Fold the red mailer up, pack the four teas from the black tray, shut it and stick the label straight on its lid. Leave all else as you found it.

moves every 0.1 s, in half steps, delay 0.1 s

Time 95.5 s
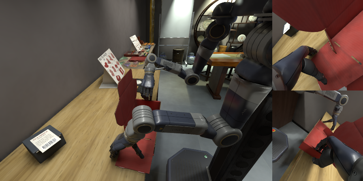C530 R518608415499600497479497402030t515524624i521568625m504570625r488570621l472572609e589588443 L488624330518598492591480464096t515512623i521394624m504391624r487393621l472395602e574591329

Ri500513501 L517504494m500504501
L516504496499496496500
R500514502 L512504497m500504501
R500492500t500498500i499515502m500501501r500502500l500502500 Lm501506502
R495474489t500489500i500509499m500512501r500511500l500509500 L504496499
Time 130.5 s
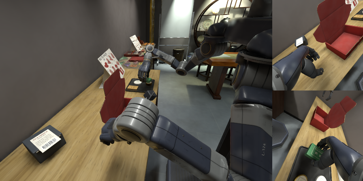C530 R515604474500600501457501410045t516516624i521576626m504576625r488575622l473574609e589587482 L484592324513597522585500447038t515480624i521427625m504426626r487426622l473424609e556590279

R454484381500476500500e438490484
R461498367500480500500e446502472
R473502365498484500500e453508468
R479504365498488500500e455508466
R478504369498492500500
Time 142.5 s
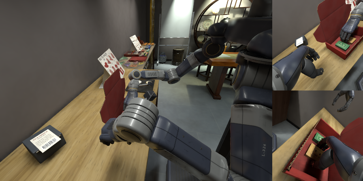C530 R492626396498600494480493402054t515513624i521582625m504582625r488581622l472578609e562592457 L484592323513597522585500447038t515480624i521427625m504426626r487426622l473424609e556590279

Rt500493500i500503500m500504500l500509500
Rt500493500
Rt500493500
hold
R503494503
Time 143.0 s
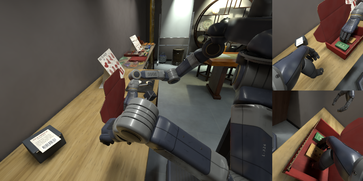C530 R492626395498600494480493402062t515508624i521586625m504586625r487586622l472588609e562592457 L484592323513597522585500447038t515480624i521427625m504426626r487426622l473424609e556590279

R503476503t499495500
R504450501t499500500
R506426499t500503500
R509418504
R513422518502502500500e485472522
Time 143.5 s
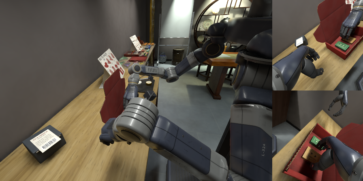C530 R493612396498600493480493402064t515507624i521586625m504586625r487586622l472588609e559589458 L484592323513597522584500447038t515480624i521427625m504426626r487426622l473424609e556590279

R519438543501506498500
R528464580503514497500
R535484609506518499500
R539492624506520499500
R538494631505526497500e562510542
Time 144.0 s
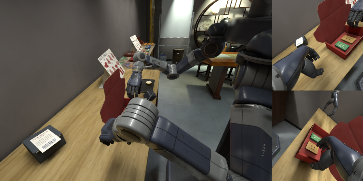C530 R499602415499600497469497405064t515507624i521586625m504586625r487586622l472588609e565588466 L484592324513597522584500447038t515480624i521427625m504426626r487426622l473424609e556590279

R534494632505540497500e567510537
R530494633503554497500e570516526
R528494633501568498500e569522514
R528494631502578500500t500495500i500506500m500506500r500506500l500504499e567522504
R531496626502582500500e561522497
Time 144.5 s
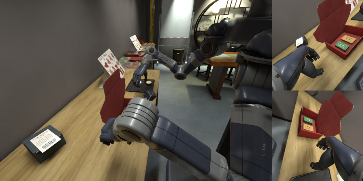C530 R507601451500600500428500431064t515507624i521586625m504586625r487587622l472588609e584593474 L484592324513597522585500447038t515480624i521427625m504426626r487426622l473424609e556590279

R536498621502582500500l500504499
R541500618502584500500t500498500
R545502615502584500500
R546504610500582500500
R541510599500574502500
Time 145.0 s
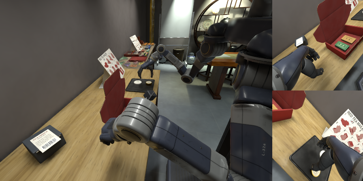C530 R517601484500600500400500502075t515502624i521592625m504592625r487592622l472592608e598599471 L484592324513597522584500447038t515480624i521427625m504426626r487426622l473424609e556590279

R530524571502554500500
R517536543502534500500
R507540521e514512480
R504532507
R502516501502500500500
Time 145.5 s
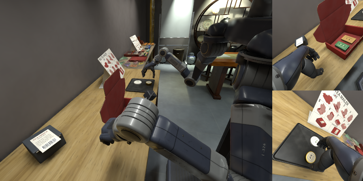C530 R523610498500600500407500537075t515502624i521592625m504592625r487592622l472592608e604604464 L484592324513597522584500447038t515480624i521427625m504426626r487426622l473424609e556590279

hold
hold
hold
hold
R502506501500476500500
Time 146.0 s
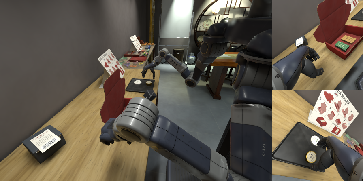C530 R523610498500600500407500537075t515502624i521592625m504592625r487592622l472592608e604604464 L484592324513597522584500447038t515480624i521427625m504426626r487426622l473424609e556590279

R504516501500450500500
R507524502500430500500
R506528501500416500500
R505528503500414500500
R505528503500424500500
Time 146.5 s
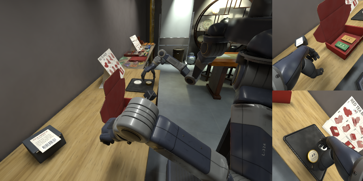C530 R523616498500600501402501481075t515502624i521592625m504592625r487592622l472592608e605601469 L484592324513597522584500447038t515480624i521427625m504426626r487426622l473424609e556590279

R504528501500450500500
R502528500500476500500
R501530498500492500500
R501528498t500505500i500496500m500496500r500496500l500496501e505504495
R502518500t500513500i500488500m500488500r500488500l500488501
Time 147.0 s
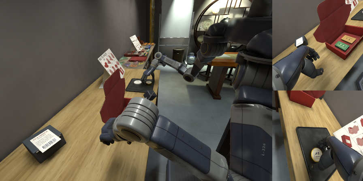C530 R524624498500600500413501450075t515502624i521592625m504592625r487592622l473592608e603598474 L484592324513597522584500447038t515480624i521427625m504426626r487426622l473424609e556590279

Rt500513500i500488500m500488500r500488500l500488501
Rt500512500i500488500m500488500r500488500l500492499
Rt500499500i500499500m500499500r500494500
Rt500504500i500498500m500500499
Rt501511499i500496499m500499499
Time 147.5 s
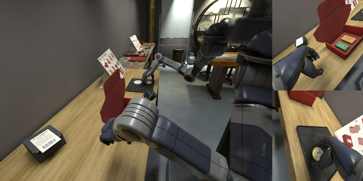C530 R524626498500600501413501451052t515513624i521579625m504580625r487576622l473578609e604598473 L484592324513597522584500447038t515480624i521427625m504426626r487426622l473424609e556590279

Rt501514498i500494499m500497499
hold
Rt500513498i500490499m500493499r500497500l500497500
hold
Rr500497500
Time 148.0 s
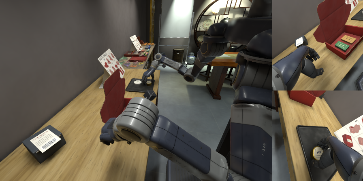C530 R524626498500600500413501451048t515516624i521579625m504580625r488575622l473576609e604598473 L484592324513597522584500447038t515480624i521427625m504426626r487426622l473424609e556590279

hold
R502496500
R502478500
R502458500
R501436498
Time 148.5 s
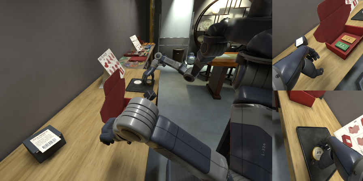C530 R524623498500600500413501451048t515516624i522578625m504579625r488573622l473575609e604598474 L484592324513597522584500447038t515480624i521427625m504426626r487426622l473424609e556590279

R498420492
R492420477500496500500
R486432458500492500500
R473450431500486500500e476486512
R462468404498480500500e468490506
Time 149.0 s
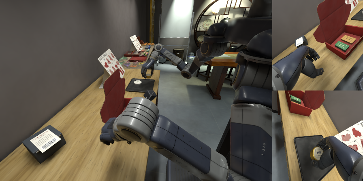C530 R521604492500600501415501447048t515516624i522578625m504579625r488573622l473575609e600593479 L484592324513597522584500447038t515480624i521427625m504426626r487426622l473424609e556590279

R455484385498474500500
R454490378500474500500
R458496372500474500500
R464500371500476500500
R470502369498476500500e454500482
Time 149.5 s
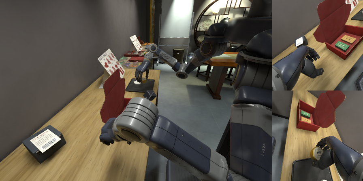C530 R509601460501600501430501429048t515516624i522578625m504579625r488573622l473575609e589592478 L484592324513597522584500447038t515480624i521427625m504426626r487426622l473424609e556590279

R474504370498478500500e454498480
R475504374499482502500e451498477
R474504377499486502500e448496474
R473502381500490500500
R470502386500492500500
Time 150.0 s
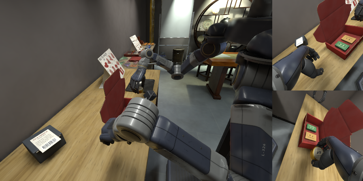C530 R501602425500600501443501418048t515516624i522578625m504579625r488573622l473575609e576591472 L484592324513597522584500447038t515480624i521427625m504426626r487426622l473424609e556590279

R469502388499494502500
R470506394499496502500
R476520419
R483538447498498500500
R488554474498498500500
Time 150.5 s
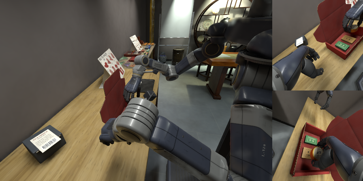C530 R494606398501600501447501415048t515516624i522578625m504579625r488573622l473575609e561588461 L484592323513597522584500447038t515480624i521427625m504426626r487426622l473424609e556590279

R492562494e515516492
R497554503
R499538504
R502528501
R502524501
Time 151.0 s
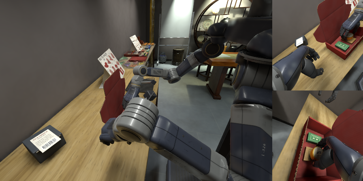C530 R492619396501600500448501415048t515516624i522578625m504579625r488573622l473575609e564592459 L484592324513597522584500447038t515480624i521427625m504426626r487426622l473424609e556590279

R502514501
hold
Rt501514498i499492499m501495500
hold
Rt501511499i499494500m501496500
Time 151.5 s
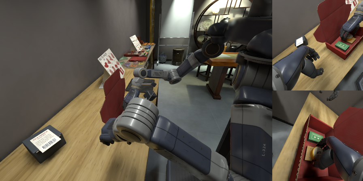C530 R492622396500600500448500415048t515516624i521578625m504579625r488573622l473575609e565594458 L484592323513597522585500447038t515480624i521427625m504426626r487426622l473424609e556590279

Rt500504500i500498500m500499500
Rt500499500i501500500m500501500r500501500l500501500
Rt500498500i500502500m500502500r500503500l500503500
Rt500497500i500503500m500504500r500504500l500504500
Rt500496500i500504500m500505500r500505500l500505500
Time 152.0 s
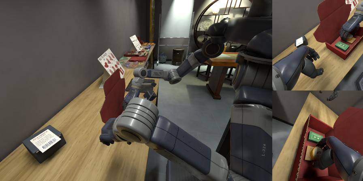C530 R492622396500600500448500415053t515513624i521581625m504581625r487575622l473578609e565594458 L484592324513597522584500447038t515480624i521427625m504426626r487426622l473424609e556590279

Rt500494500i500505500m500508500r500511500l500510500
R500500502t500496500m500508500
Rm500504500
Rm500498500
R502494501
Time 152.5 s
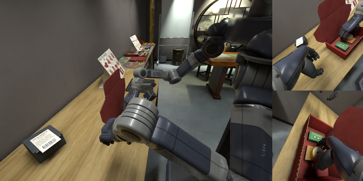C530 R492622396500600500448500415064t515508624i521585625m504589625r487586622l473588609e565594458 L484592323513597522584500447038t515480624i521427625m504426626r487426622l473424609e556590279

R504478501
R506460501
R506438501
R509424504
R514432525
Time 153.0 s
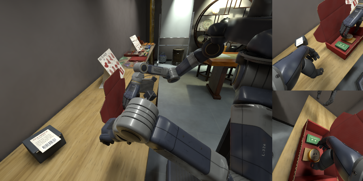C530 R493610396500600500448500415063t515508624i521585625m504586625r487586622l473588609e562590460 L484592323513597522584500447038t515480624i521427625m504426626r487426622l473424609e556590279

R521450552500502500500
R530472587500504500500e535500541
R536488615500506500500e555508546
R535494627500506500500
R529496629500506500500
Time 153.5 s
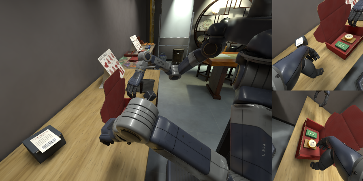C530 R499602417500600500445500417063t515508624i521585625m504586625r487586622l473588609e569590468 L484592324513597522584500447038t515480624i521427625m504426626r487426622l473424609e556590279

R515496628500508498500
R501494630500514498500
R491494632502518500500e519478535
R487494631502518500500t500496500i500505500m500504500r500504500l499504499e513472536
R487496631500520500500t500488500i500513500m500512500r500513500l499511496e508472531
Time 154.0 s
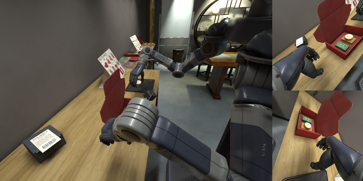C530 R500601456500600500434500425065t515507624i521587626m504587625r487587622l473589609e580588478 L484592324513597522585500447038t515480624i521427625m504426626r487426622l473424609e556590279

R493498629500520500500t500487500i500514500m500513500r500514500l499511496e507474529
R498500628502520500500t500491500m500509500e509474527
R502500627502522500500e506472525
R504502625502522501500e504470526
R504506616502520501500e501470522
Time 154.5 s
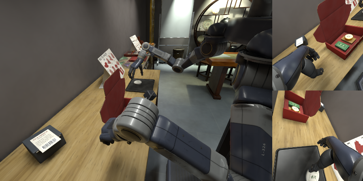C530 R498601488501600500422500438092t515493625i521601626m504600625r487601622l472600605e582582484 L484592324513597522584500447038t515480624i521427625m504426626r487426622l473424609e556590279

R505520587500514500500e499480513
R503534555500510500500e499494504
R500538527
R502534508
R502520500
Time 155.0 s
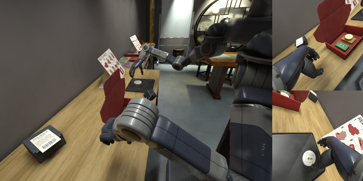C530 R499609505500600500416500446092t515494625i521601626m504600625r487601622l472600605e583579487 L484592324513597522585500447038t515480624i521427625m504426626r487426622l473424609e556590279

hold
hold
hold
hold
R504514499
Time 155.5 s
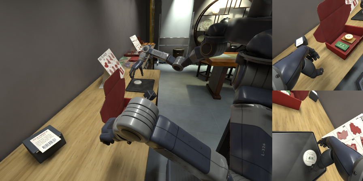C530 R499610505500600500416500446092t515494625i521601626m504600625r487601622l472600605e583579487 L484592324513597522584500447038t515480624i521427625m504426626r487426622l473424609e556590279

R504530501
R507542502
R507542502
R505538503
R502532501
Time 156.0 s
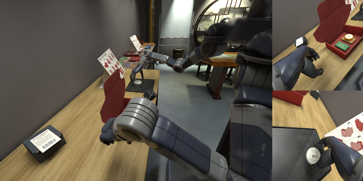C530 R500620506500600500416500446092t515494625i521601626m504600625r487601622l472600605e584582485 L484592324513597522584500447038t515480624i521427625m504426626r487426622l473424609e556590279

R502526500
R501524498
R501514498
R502504500
hold
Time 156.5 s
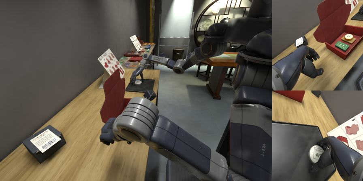C530 R499626506500600500416500446092t515494625i521601626m504600625r487601622l472600605e584584483 L484592324513597522584500447038t515480624i521427625m504426626r487426622l473424609e556590279

Rt500507500i500492500m500491500r500492500l501493503
Rt500511500i500488500m500488500r500488500l501490504
Rt500510499i500490499m500488500r500489500l500491504
Rt500509499i500490499m500488500r500488500l500491502
Rt500504500i500495500m500495500r500495500
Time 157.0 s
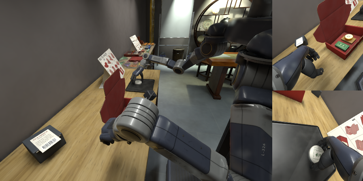C530 R500626506500600500416500446069t515505624i521588625m504589625r487589622l472590609e584584483 L484592324513597522584500447038t515480624i521427625m504426626r487426622l473424609e556590279

Rt500502500i500499500m500501500r500495500l500496500
Rt500509500i499498500m500501500
Rt500515500i499495500m500498500
Rt501517500i500492500m500496500
Rt501515500i500491500m500495500
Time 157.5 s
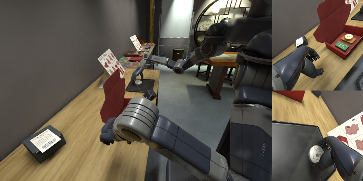C530 R500626506500600500416500446066t515507624i521587625m504588625r487582622l473584609e584584483 L484592324513597522584500447038t515480624i521427625m504426626r487426622l473424609e556590279

Rt501515499i500490500m500494499r500498500l500499500
Rt500515499
Rm500494500
hold
hold
